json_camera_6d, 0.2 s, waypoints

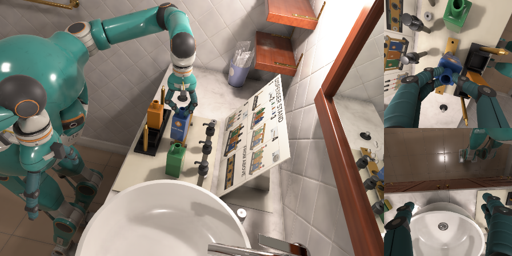R -304 120 604, -12 73 68, 18 -65 74, 126, tips 0 -75 146, 12 74 147, -12 74 147. L -36 -61 937, -5 74 67, -100 -2 -5, 11, tips 0 14 143, 12 -15 146, -12 -14 145. Base. Camera 773, 12 -73 -68
{"right": {"position": [-0.304, 0.120, 0.604], "rotation": [-0.976, -0.211, 0.048, 0.178, -0.654, 0.735], "gripper": 0.126, "thumb": [0.000, -0.075, 0.146], "index": [0.012, 0.074, 0.147], "middle": [-0.012, 0.074, 0.147]}, "left": {"position": [-0.036, -0.061, 0.937], "rotation": [0.029, 0.676, -0.737, -0.998, -0.017, -0.055], "gripper": 0.011, "thumb": [0.000, 0.014, 0.143], "index": [0.012, -0.015, 0.146], "middle": [-0.012, -0.014, 0.145]}, "base": [0.000, 0.000, 0.000]}

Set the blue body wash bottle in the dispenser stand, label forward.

{"right": {"position": [-0.304, 0.120, 0.604], "rotation": [-0.976, -0.211, 0.048, 0.178, -0.654, 0.735], "gripper": 0.126, "thumb": [0.000, -0.075, 0.146], "index": [0.012, 0.074, 0.147], "middle": [-0.012, 0.074, 0.147]}, "left": {"position": [-0.068, -0.061, 0.924], "rotation": [-0.385, 0.587, -0.712, -0.921, -0.299, 0.251], "gripper": 0.000, "thumb": [0.000, -0.013, 0.128], "index": [0.012, 0.009, 0.135], "middle": [-0.012, 0.007, 0.135]}, "base": [0.000, 0.000, 0.000]}
